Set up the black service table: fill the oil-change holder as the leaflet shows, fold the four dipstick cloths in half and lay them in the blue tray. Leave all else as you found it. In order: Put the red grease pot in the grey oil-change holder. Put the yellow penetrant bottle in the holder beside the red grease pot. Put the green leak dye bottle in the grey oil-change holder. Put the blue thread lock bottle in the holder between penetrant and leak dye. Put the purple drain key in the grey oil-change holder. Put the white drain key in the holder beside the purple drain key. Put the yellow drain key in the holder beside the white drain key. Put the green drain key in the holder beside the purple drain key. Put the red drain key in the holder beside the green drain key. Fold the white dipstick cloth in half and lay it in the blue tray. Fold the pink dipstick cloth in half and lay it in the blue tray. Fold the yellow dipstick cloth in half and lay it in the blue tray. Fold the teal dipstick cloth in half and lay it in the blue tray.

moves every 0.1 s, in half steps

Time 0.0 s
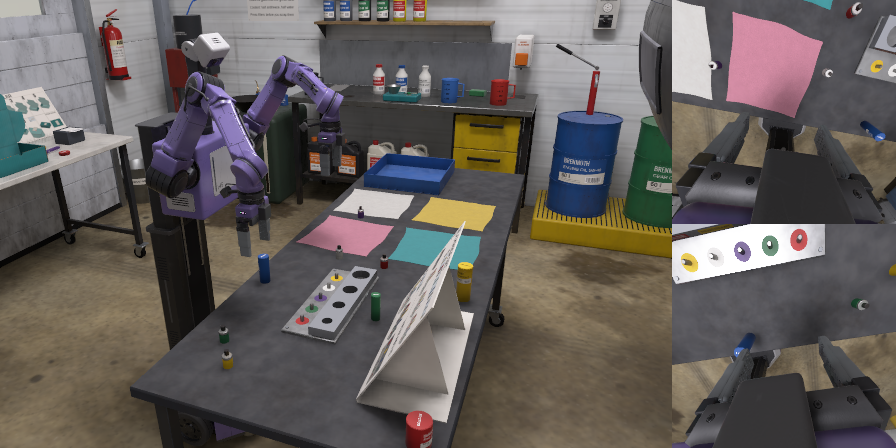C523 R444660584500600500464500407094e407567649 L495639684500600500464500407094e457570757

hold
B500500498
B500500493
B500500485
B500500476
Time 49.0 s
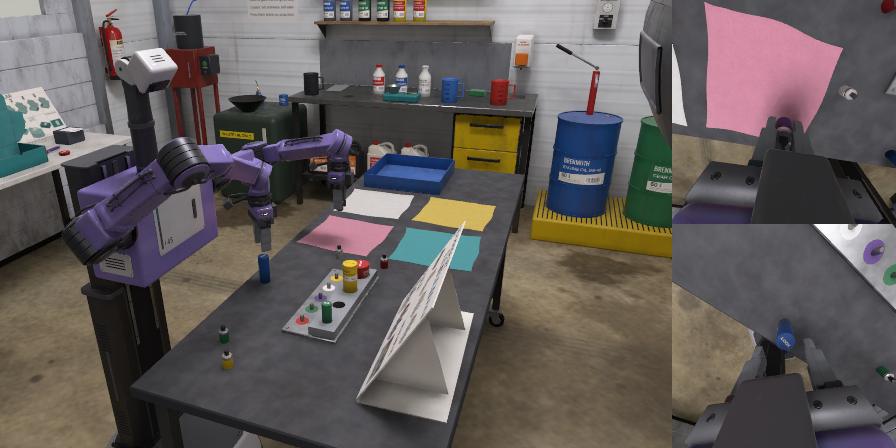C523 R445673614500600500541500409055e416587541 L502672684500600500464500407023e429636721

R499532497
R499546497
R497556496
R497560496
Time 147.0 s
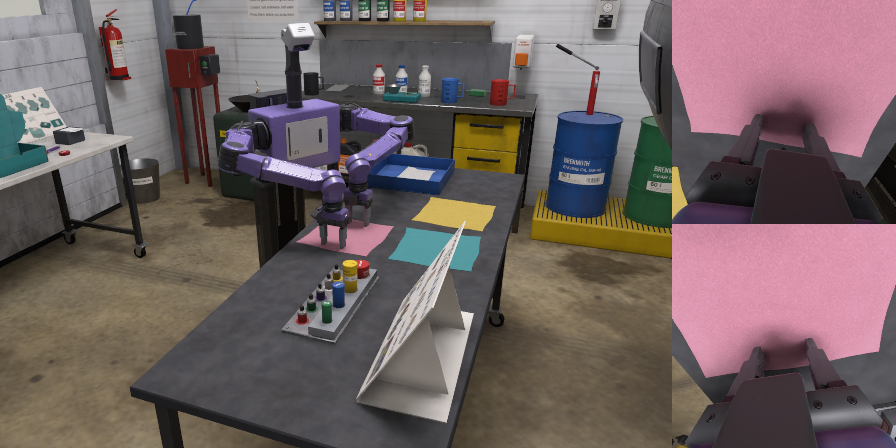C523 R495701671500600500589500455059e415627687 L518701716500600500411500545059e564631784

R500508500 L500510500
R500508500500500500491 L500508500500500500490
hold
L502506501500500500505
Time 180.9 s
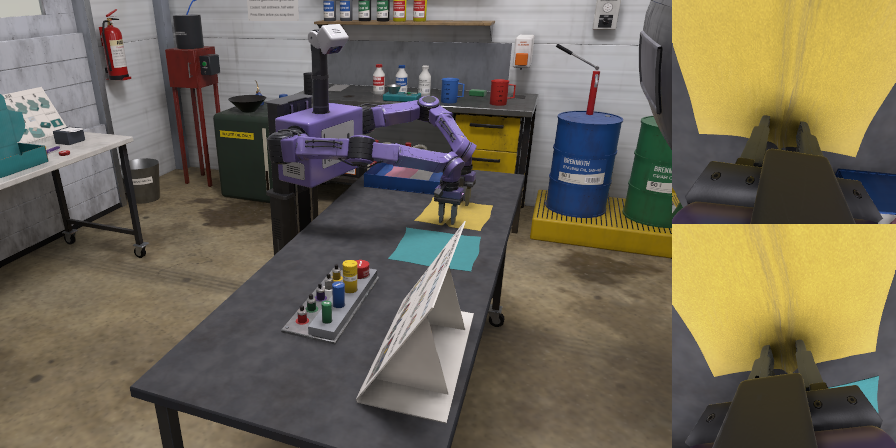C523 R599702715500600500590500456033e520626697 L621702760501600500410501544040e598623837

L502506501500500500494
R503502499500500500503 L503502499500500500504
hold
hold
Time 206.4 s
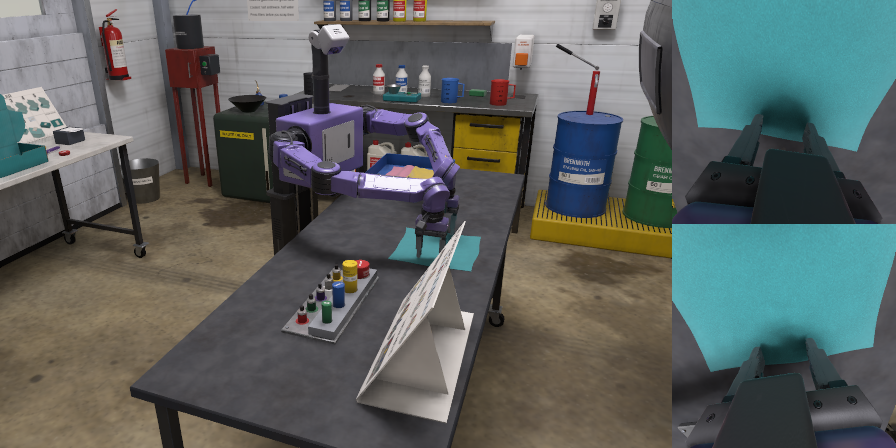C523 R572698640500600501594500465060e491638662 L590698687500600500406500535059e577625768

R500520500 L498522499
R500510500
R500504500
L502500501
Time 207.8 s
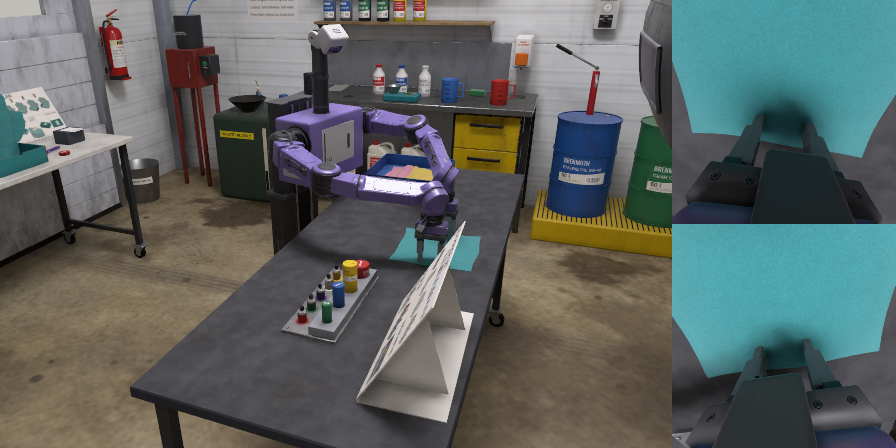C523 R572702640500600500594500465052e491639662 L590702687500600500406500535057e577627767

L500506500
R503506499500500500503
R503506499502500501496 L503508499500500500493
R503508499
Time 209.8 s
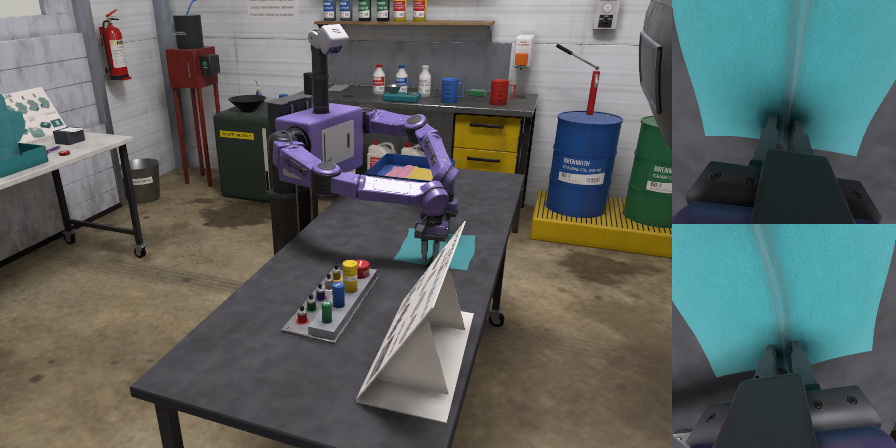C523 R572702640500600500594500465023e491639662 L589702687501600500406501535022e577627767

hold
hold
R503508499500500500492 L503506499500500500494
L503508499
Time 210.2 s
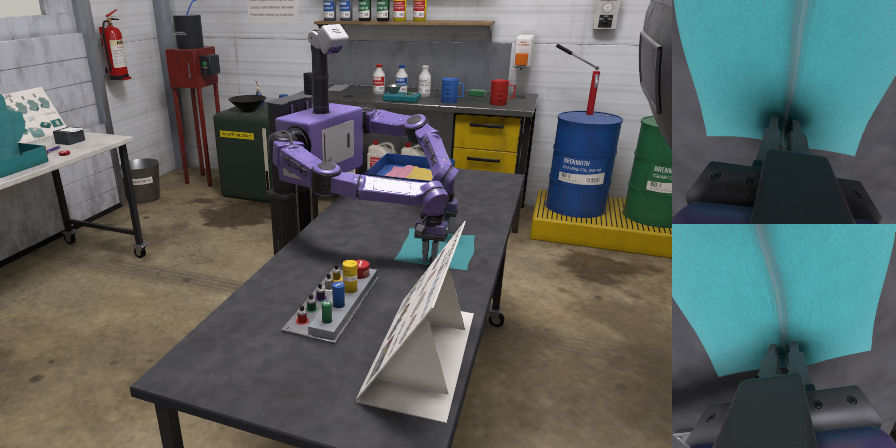C523 R572702640500600500594500465016e491639662 L589702687501600500406501535017e577627767

hold
hold
R503506499500500500494 L503508499502500501493
hold
R503508499
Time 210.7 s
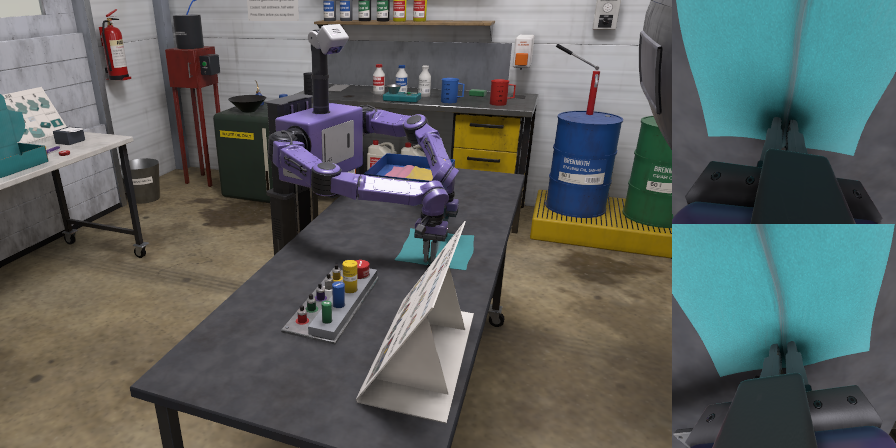C523 R572702640500600499594500465011e491639662 L590702687500600500406500535010e577627767

hold
R503508499503500499494 L501508498500500500495
R503508499503500499494 L501508498500500500495
hold
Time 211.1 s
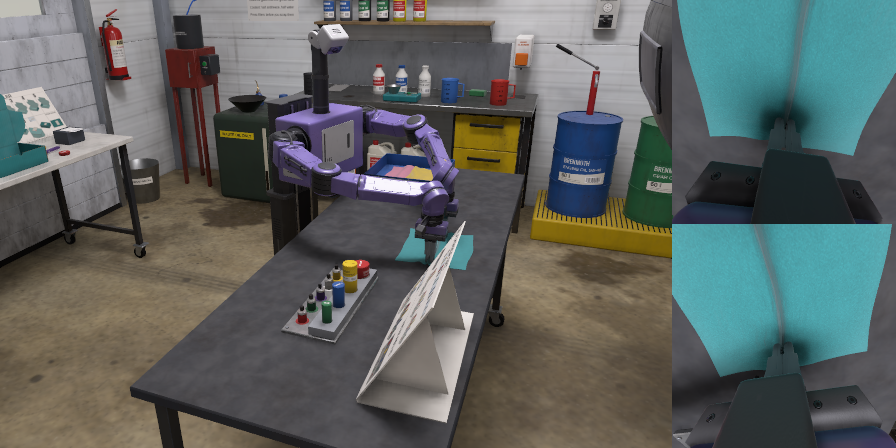C523 R572702640500600500594500465003e491639662 L590702687500600500406500535003e576627767

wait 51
R501504498 L501502498499500502500
R500498500 L501496498
R500484500 L501482498
R500468500 L500466500
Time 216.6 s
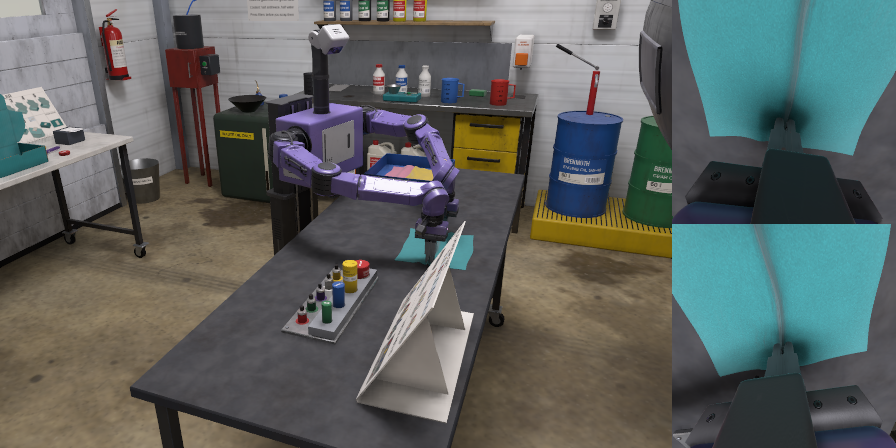C523 R572701640500600500594500465003e491639662 L590701686500600500406500535003e577627767

R500450500 L499448502
R497440501 L498438504
R499430502 L499430502
R497422501e496470495 L497422501500502500500
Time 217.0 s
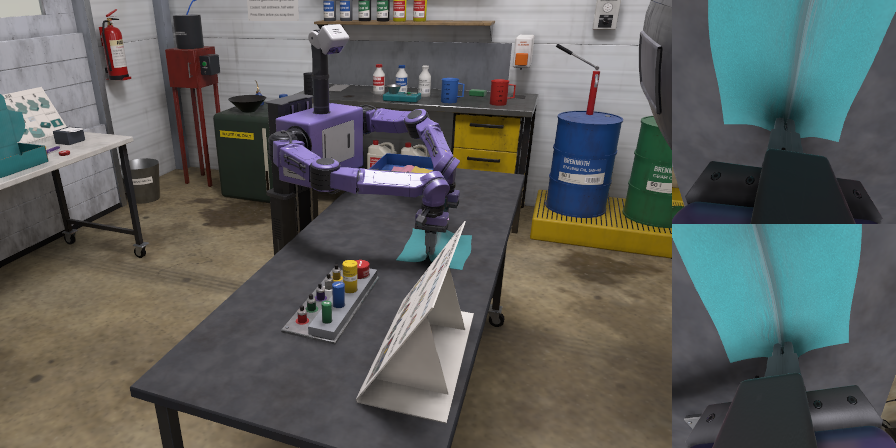C523 R572692640500600500594500465002e490634661 L590692687500600500406500535003e577621768

R497414501 L497414501
R496410503 L496410503
R495408506 L496410507e501462512
R494412511499502502500 L499414511500502500500
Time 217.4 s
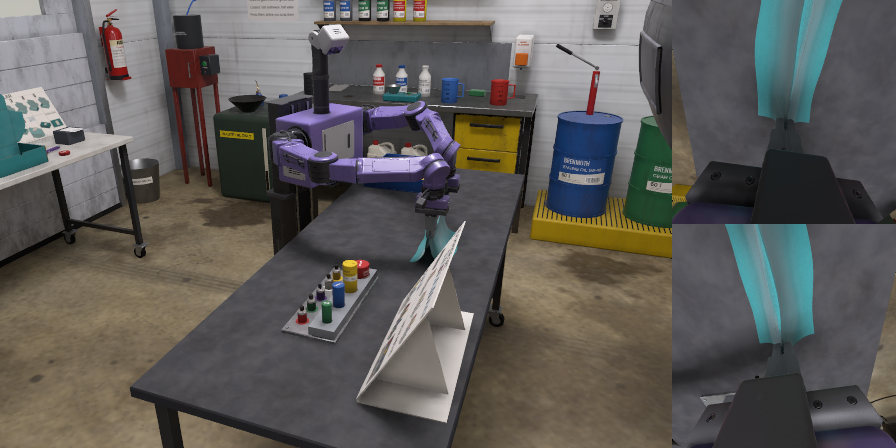C523 R571678640500600500594500465002e490628660 L589678687500600500407500536003e577614770

R492422523499506502500 L502422519499506502500
R491434536499510502500 L505434530500510500500
R486450553500514500500e476478490 L508450545500514500500
R482462570500518500500 L511462557500518500500
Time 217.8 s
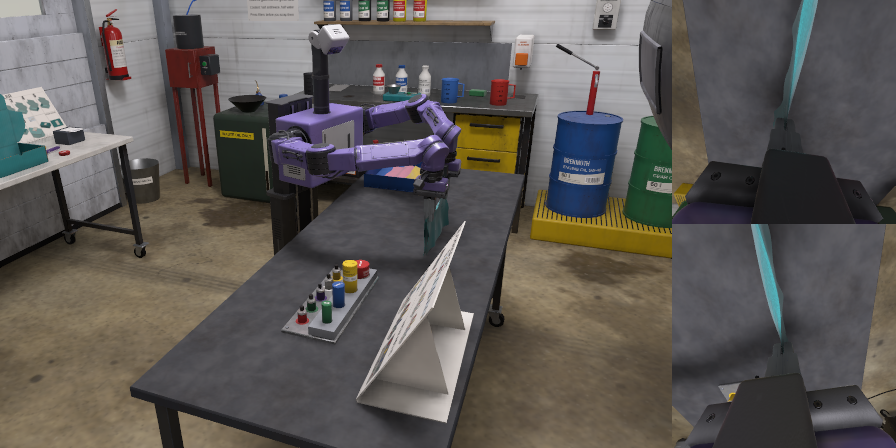C523 R570667645500600500592500460002e488622660 L590666691500600499408500540003e579608775

R479474584500522500500 L514474568500522500500
R480480591502524501500 L516482574502524501500
R479484597502524501500 L517484576502524501500e540488575
R478486599502526501500 L517486576502524501500
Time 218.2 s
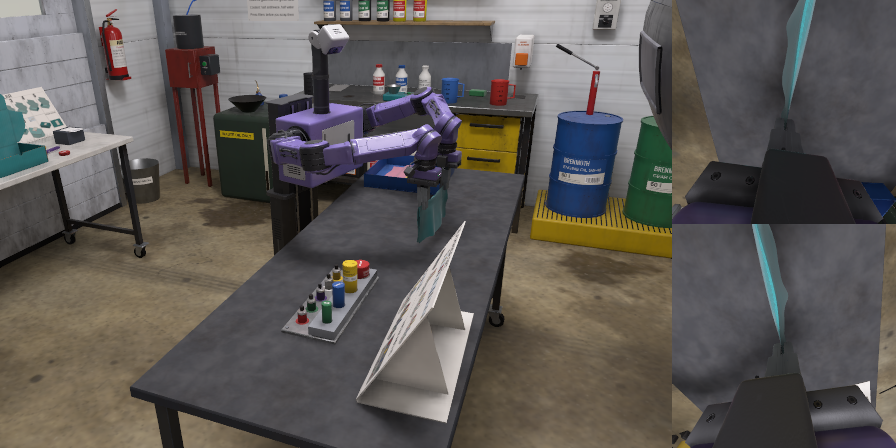C523 R567663657500600500587500451002e483619658 L592663701500600499413500549003e586604786

R478486599502526501500 L516486574500526500500
R479486602502526501500e490476502 L516486574500526500500
R479486602502526501500e497474505 L516486574500526500500
R481486603500526500500e503474508 L516486574502526501500
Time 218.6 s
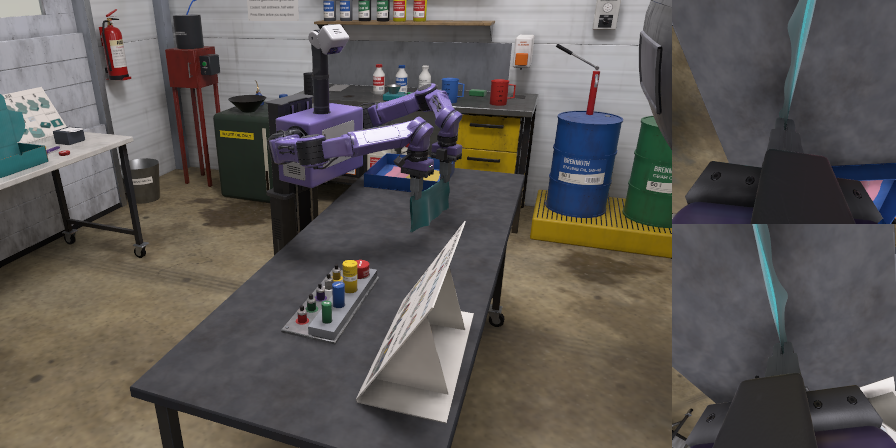C523 R563660675500600500578500438002e482614658 L595660714500600499422501563003e591603799

R481486603500526500500e510472512 L514486573502526501500
R481486603500526500500 L514486573502524501500
R481486605502526501500 L512486572500524500500
R482486603502524501500 L512486572500524500500
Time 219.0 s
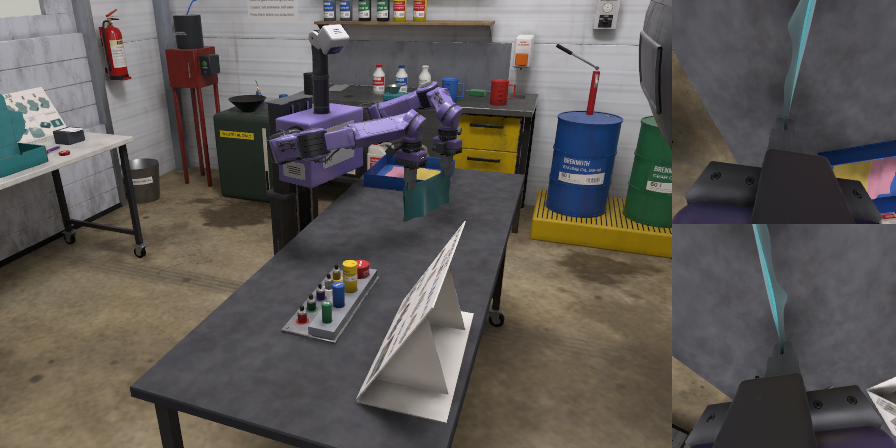C523 R560658691500600500568499427002e483609660 L597658726500600499432500573003e594603810

R482486603502524501500 L511486571500526500500
R484486604502524501500e526464529 L511486569502526501500e507512565
R484486604500526500500e528464533 L511486569503526499500
R485486607500526500500e531464536 L510486568503526499500
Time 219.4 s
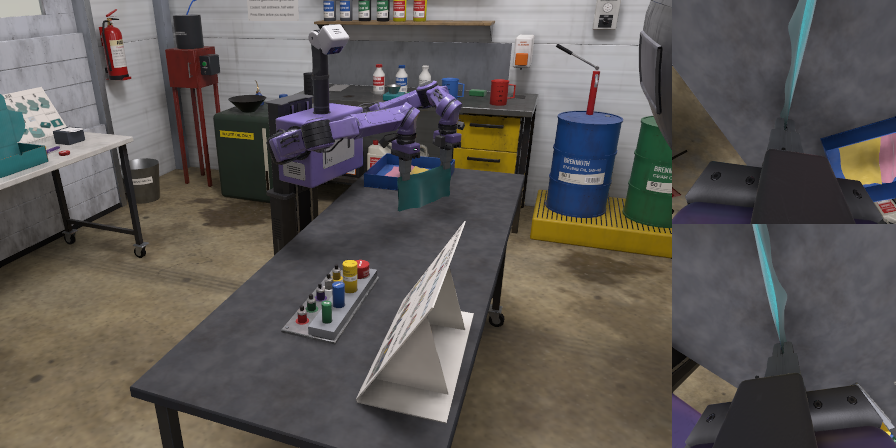C523 R558656708500600500557500418002e486603664 L599656737499600499443501582003e595604821

R485486607500526500500e532462542 L510486568501526498500
R485486607502526501500e532460546 L508486567500526500500
R486486605502526501500e532460551 L508486567500526500500
R488486606502524501500e533460553 L508486567502526501500
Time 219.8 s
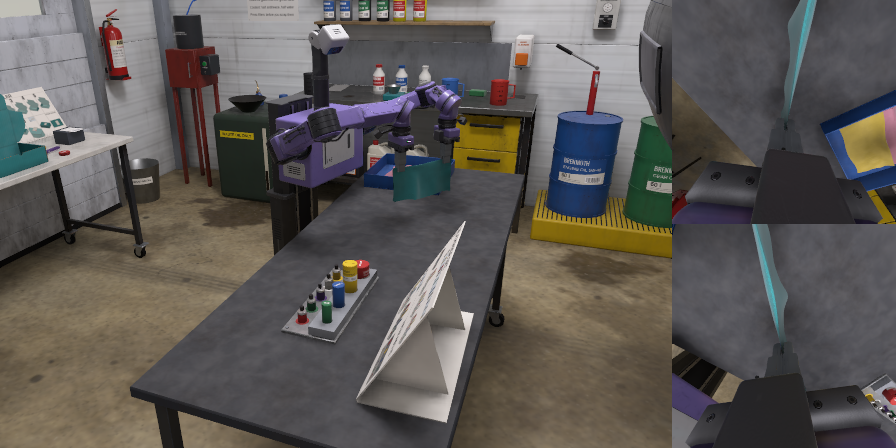C523 R556654723500600500546500411003e492596672 L600654747500600499454501589003e595606832

R488486606500524500500e535462559 L506486566502524501500
R488486606500524500500 L506486566502524501500
R490486598500524500500 L504488561500524500500
R492488588502522501500 L503488556500522500500
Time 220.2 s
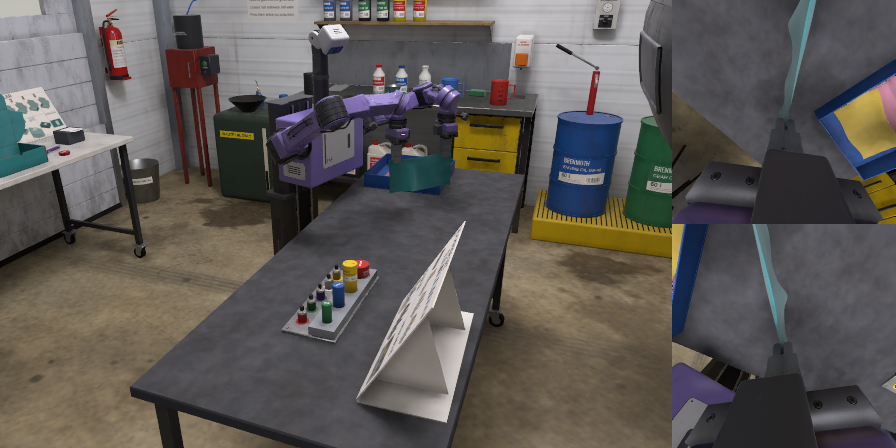C523 R554651743500600499532500405003e497590682 L602651759499600499468501595003e594609842

R495490567502516501500 L503492542500516500500
R496494547502510501500 L501494528501510498500
R496496525
L500498504
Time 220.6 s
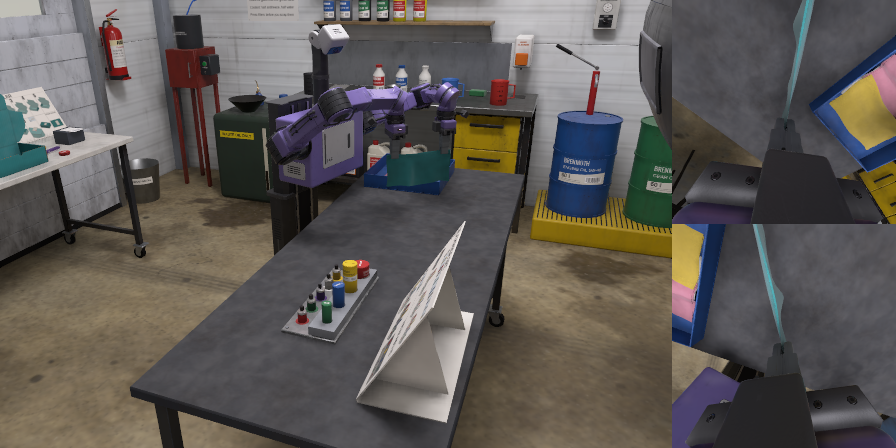C523 R553650752499600500525500403003e499587688 L602650764500600499476501597003e592610847

L500500500502502501500
L500500500
hold
hold
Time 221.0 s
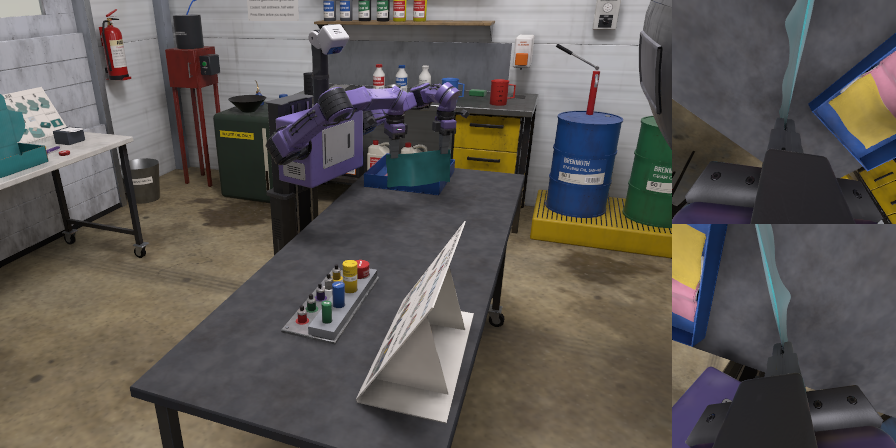C523 R553650752499600500525500403003e499586689 L602650765499600500476500597003e592610847

hold
hold
hold
hold
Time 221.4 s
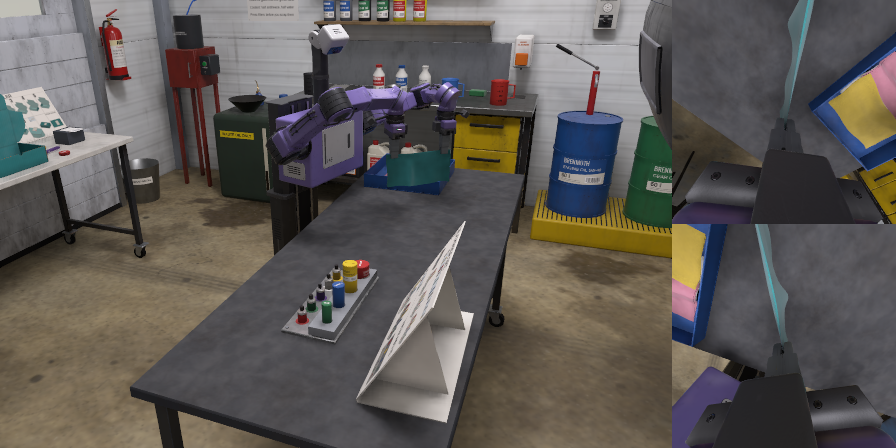C523 R553650752499600500525500403003e499586688 L602650765499600500476500597003e592610847

B500500501
B500500506
B500500516
R500500500 B500500528
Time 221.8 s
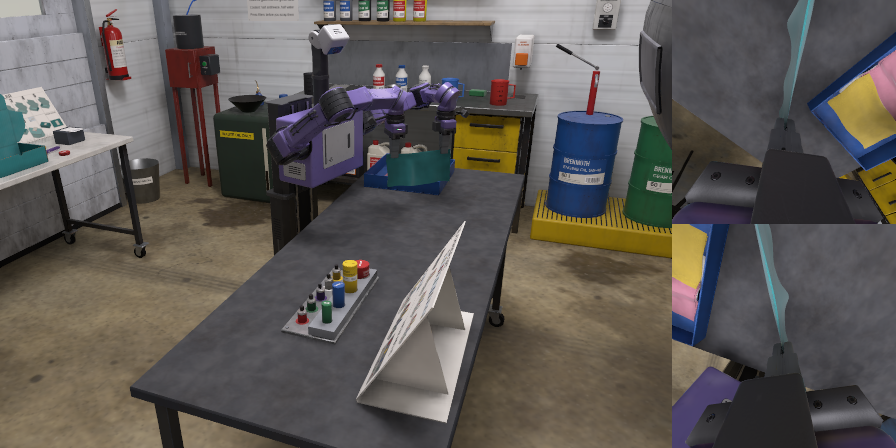C523 R554650753499600500526500403003e501586689 L602650766499600500475500597003e591610849

R501500503 L500500504 B500500539
B500500549
L500500504 B500500558
L501498503500498500500 B500500565
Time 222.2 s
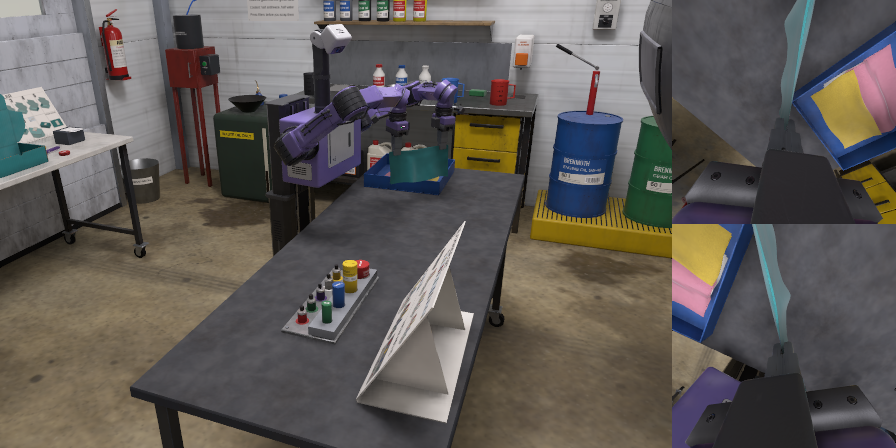C523 R556650762499600500536500407003e513586693 L603650780499600500465500594003e582610863

B500500572
B500500578
R499500502 L499500502 B500500582
B500500585
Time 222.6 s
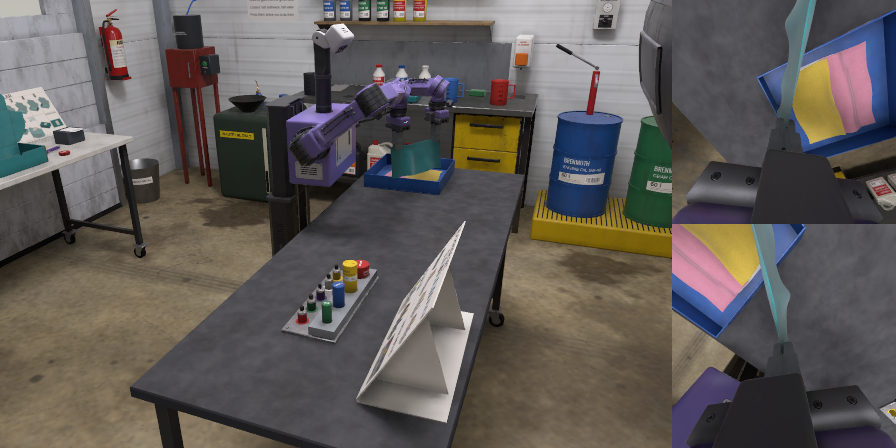C523 R559650781499600500557500418003e531586703 L600650810499600500443500582003e562610884

B500500587
B500500587
B500500585
B500500583
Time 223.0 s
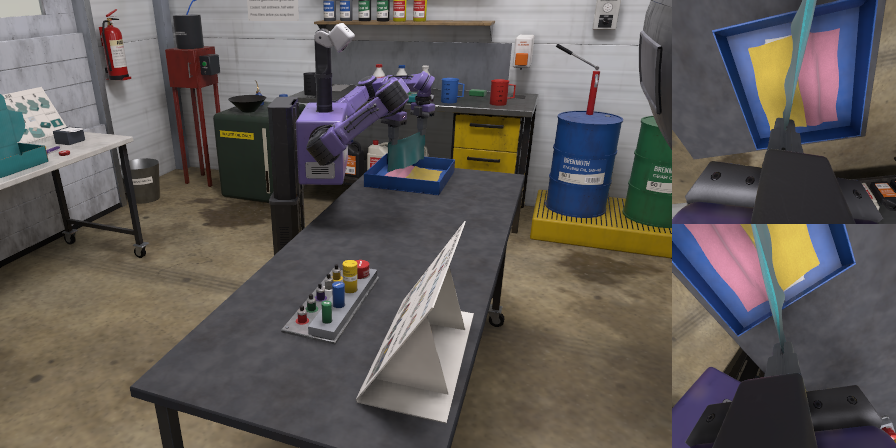C523 R557650802499600500575500434002e548586719 L590650839500600499425500566003e535610901

B500500579
B500500573
B500500566
B500500559
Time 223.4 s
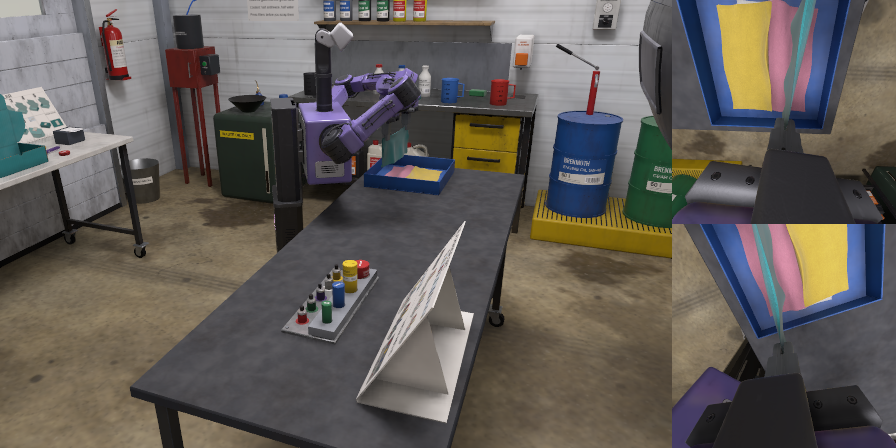C523 R551650816499600500586500449002e560586735 L577650860500600499414500551003e509610911

B500500550
L501500498 B500500540
B500500529
R502498496 L504500497 B500500519
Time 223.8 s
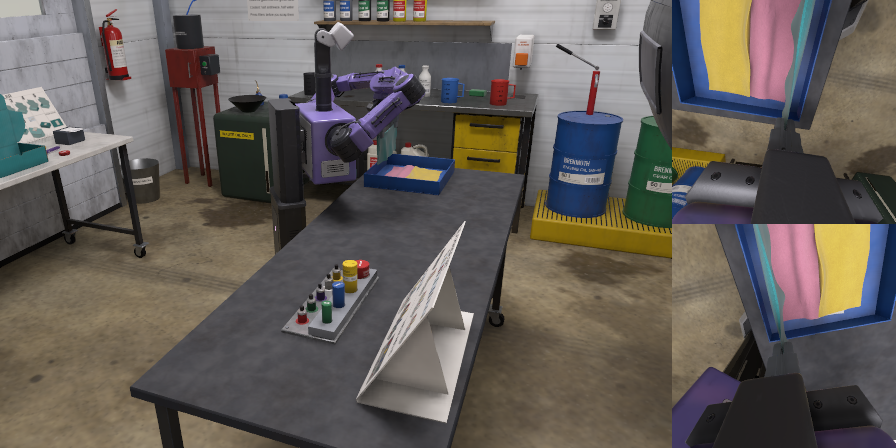C523 R546650827500600500592500462002e565586746 L565650873500600499408500538003e493610914

hold
hold
hold
L501498498
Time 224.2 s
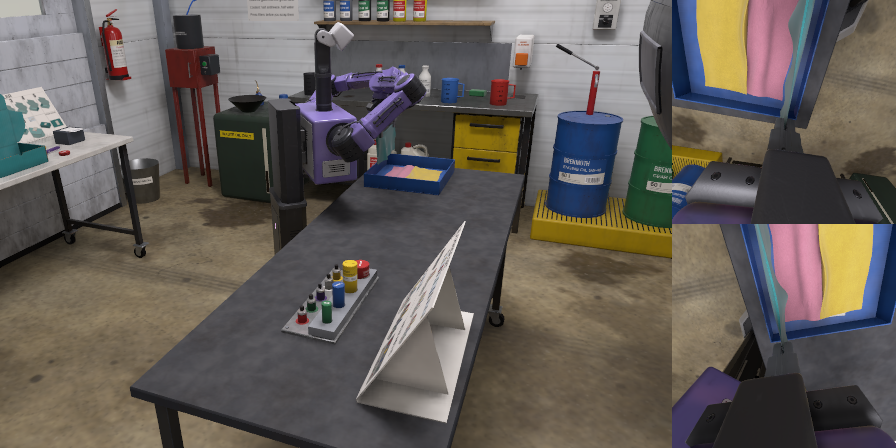C523 R545650827499600500593500463002e566586747 L564650874500600499407500537003e492610914

hold
hold
hold
hold
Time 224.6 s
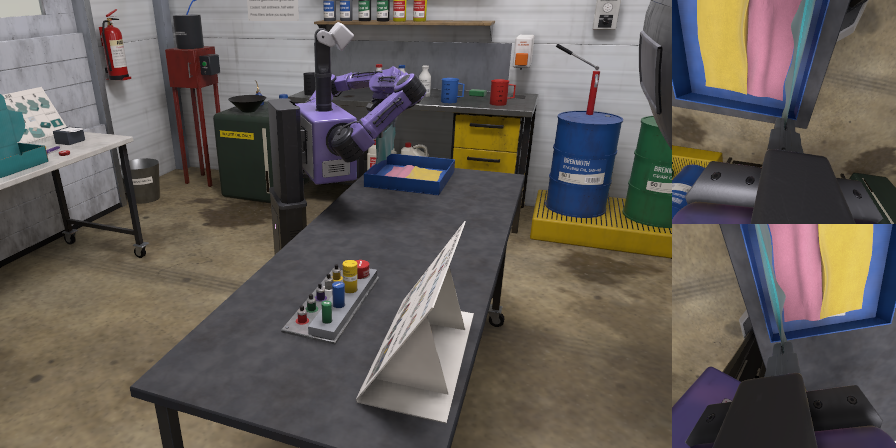C523 R545650827499600500593500463002e566586746 L564650874500600499407500537003e492610914

hold
hold
R497506501 L497504501
R493514501502502501500 L495512502502500501500
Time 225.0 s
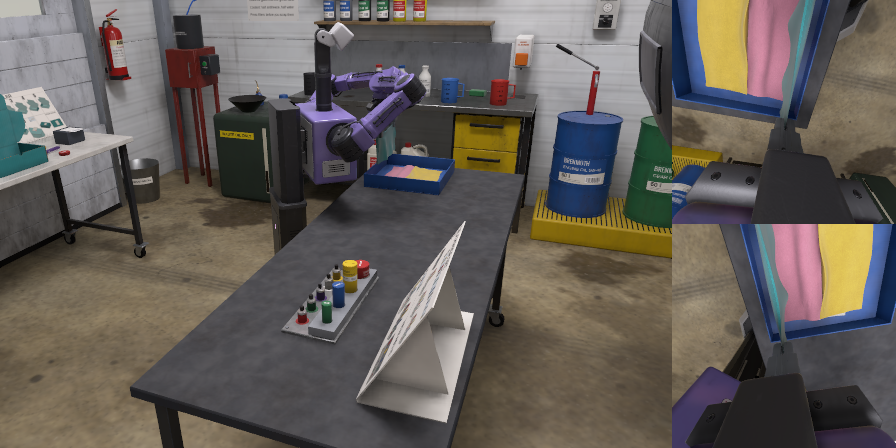C523 R545650827499600500593500463002e566586746 L564650874500600499407500537003e492610914

R487528504 L489526503502502501500
R481538506 L484538505503502504500
R480546508501502503500 L483546507
R481548506e511522514 L483548507
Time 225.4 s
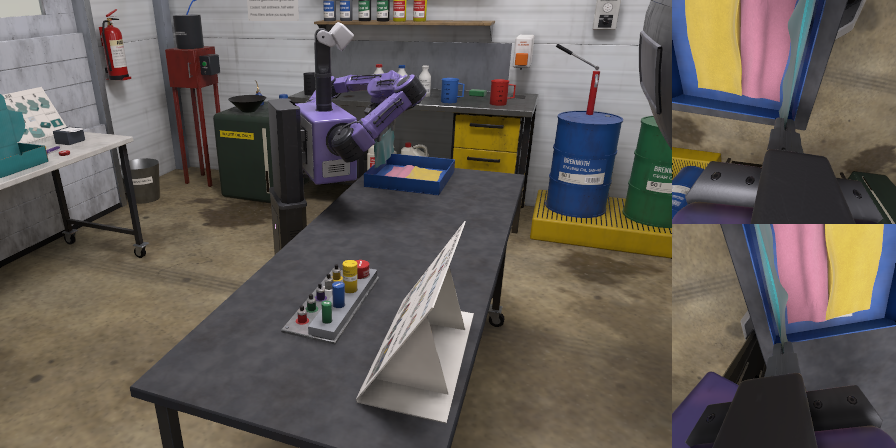C523 R543655828499600500593501462002e566588748 L562655875499600501407498538003e490612915

R487546504503500504500 L487546504501500503500
R489540503 L489540503
R493530501501500503500 L493530501501500503500
R495522502 L495520502
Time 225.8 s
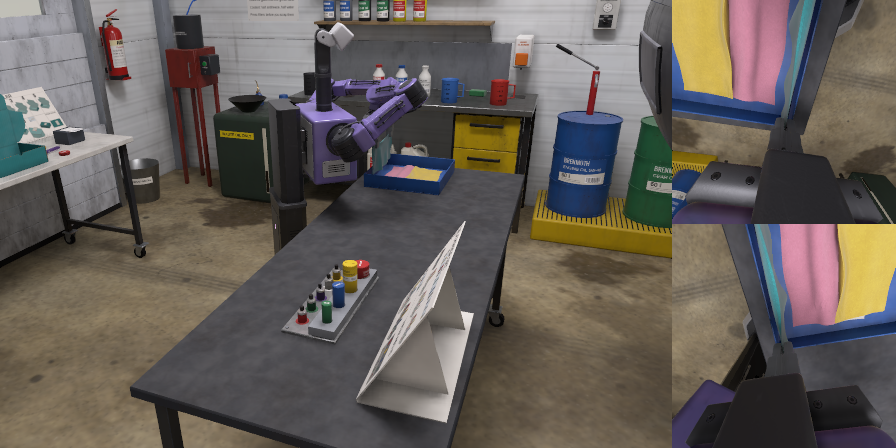C523 R541662829497600501592503462002e568591750 L560662876497600501407497538003e489615916

L497510501
hold
hold
hold
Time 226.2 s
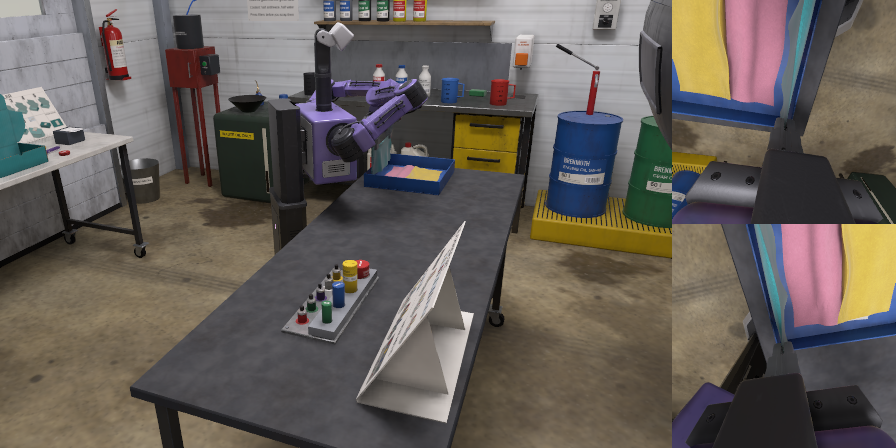C523 R541664829497600501592503462002e568592751 L560664876497600501408497538003e489615916

hold
hold
hold
hold
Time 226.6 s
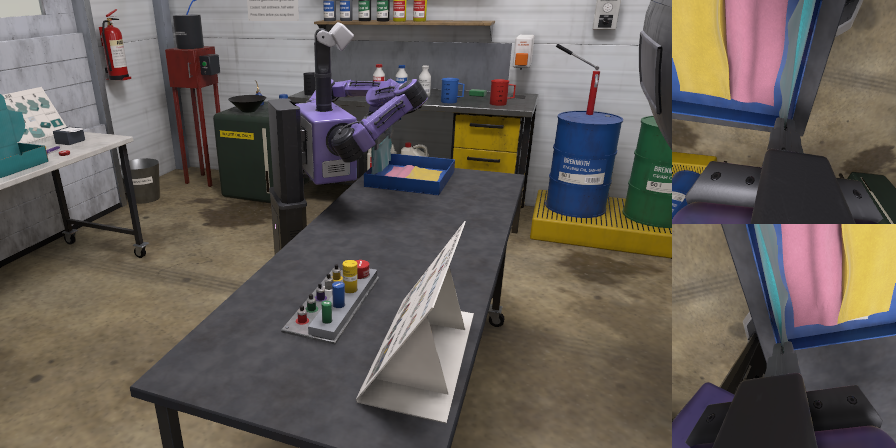C523 R541664829497600501592503462002e568592751 L560664876497600501408497538003e489615916

hold
hold
hold
hold
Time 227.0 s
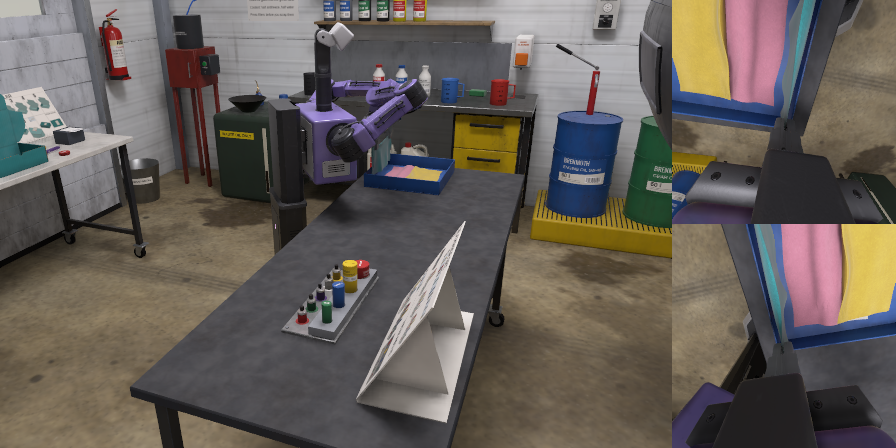C523 R541664829497600501592503462002e568592751 L560664876497600501408497538003e489615916

hold
hold
R501506498502500501500 L500506500502500501500
R501512498503500504500 L501514498503500504500
R506526497503500506500 L504528497503500506500
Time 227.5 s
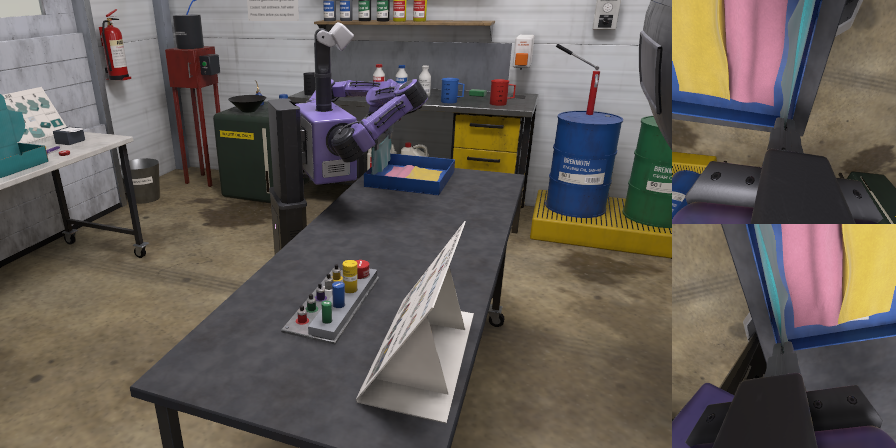C523 R541664829496600502592504462002e568592750 L560664876496600502408496538003e489615916

R510536494505500512500 L512538495506500510500
R518542491506500514500 L518544491506500514500
R525542491507500517500e536548469 L525542491507500517500
R532540487507500517500e539556464 L532540487507500517500
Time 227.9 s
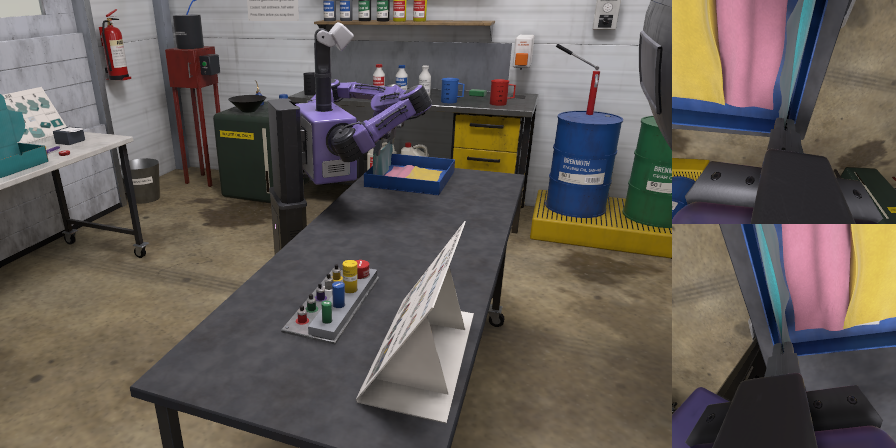C523 R543670828489599505592512462002e573597747 L562671875489599504408488538003e496615914

R535540484508500520500e537558459 L534538486509500518500
R535538484508500520500e534556457 L537536485509500518500
R538536484508500520500 L535536484508500520500e577504464
R537536485508500520500 L536534483508500520500
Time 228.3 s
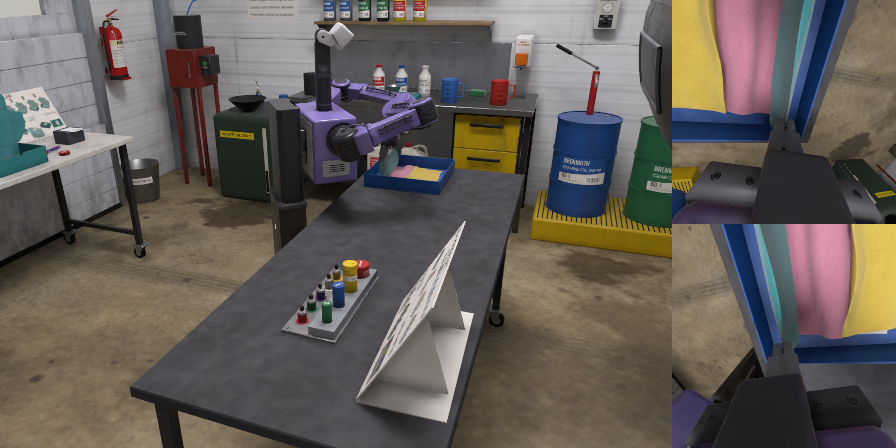C523 R549677826479597509590523463003e578607741 L568677872479597509410477537003e507614909

R537536485510500521500 L535536484508500520500
R537536485510500521500 L537534485508500520500
R538532484510500521500 L537532485510500521500
R538528484510500521500 L538528484510500521500
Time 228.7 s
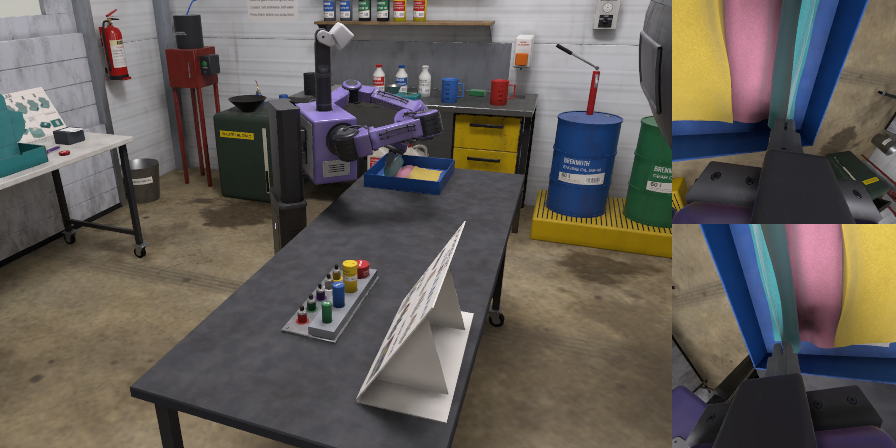C523 R555682824467594514587535465003e582615734 L574682870467594513413465535003e519615902

R538524484510500521500 L538524484510502521500
R538520484509500522500 L538522484510500521500
R537518485509500522500 L538518484510500523500
R534518486509500522500 L535518484510500523500
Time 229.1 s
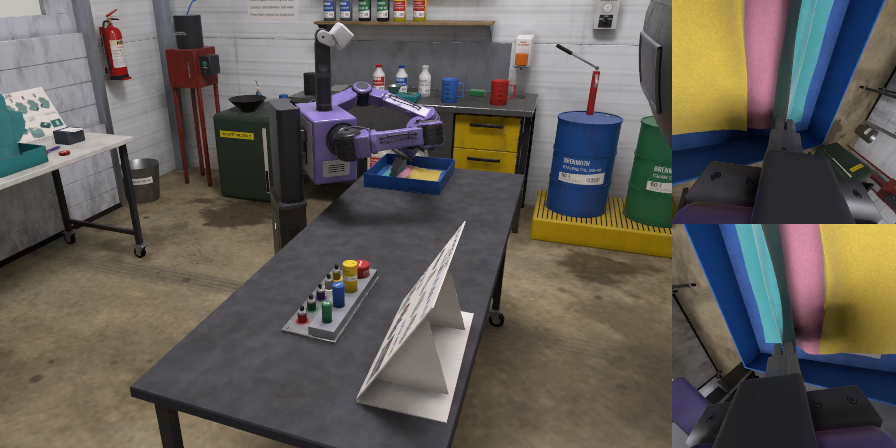C523 R561686821456588518581548467003e583623728 L580686867456588518419452533003e530616891

R532520487509500522500 L532518485510500521500
R529520488508500520500e503546481 L526518489509500518500
R523518490507500517500 L522518491508500515500
R515514492505500512500 L516514495505500512500
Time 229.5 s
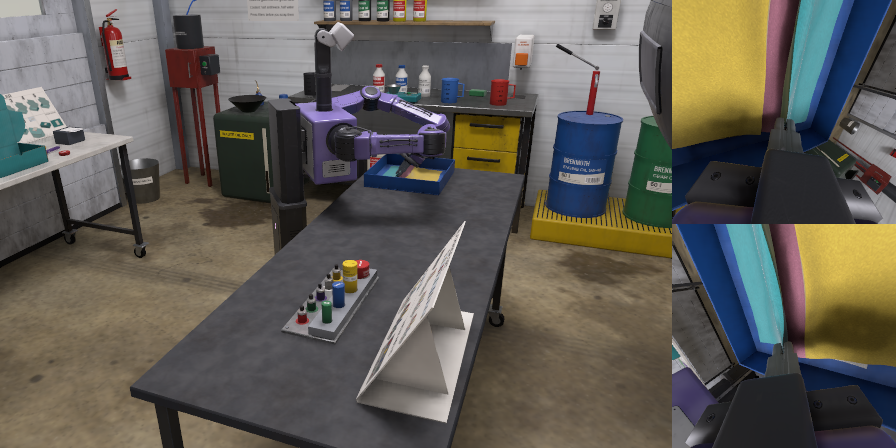C523 R565689819447582522576557469003e583630725 L584689865447582522424443531003e539619880

R509510496504500509500 L511510497503502508500
L505506498
hold
hold
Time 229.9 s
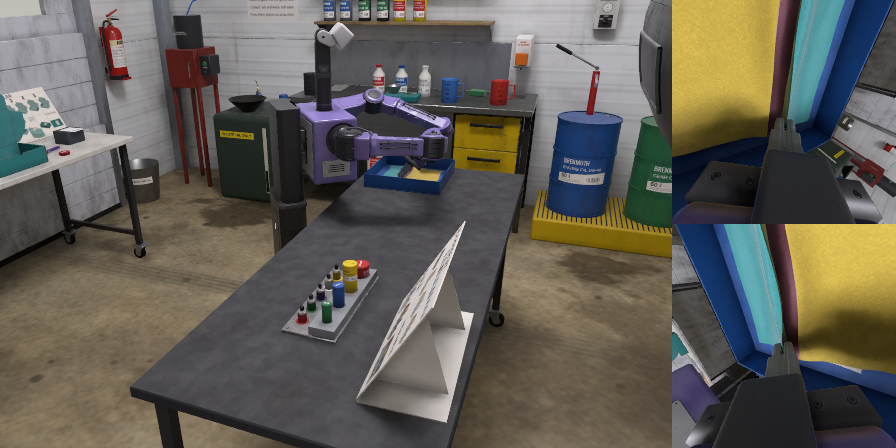C523 R567690818443579524573562470003e583632724 L586691865443579524427438530003e541622876

R500500500
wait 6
R500500500500500500521 L500500500500500500521
hold
hold
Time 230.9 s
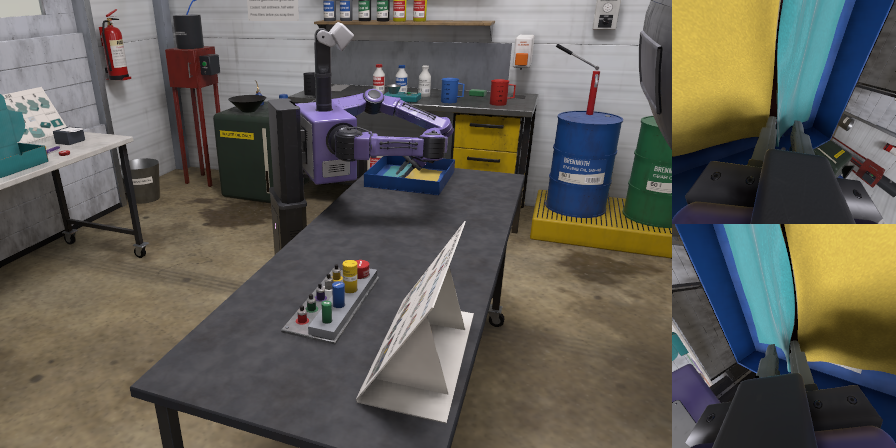C523 R567690818443579524573562470024e583632724 L586691865443579524427439530024e541622876

hold
R500498500 L500498500
R501494498499500497500 L501494498501498498500
R504488497497500494500 L504486497498498495500
R506476497493500487500 L506474497497498489500
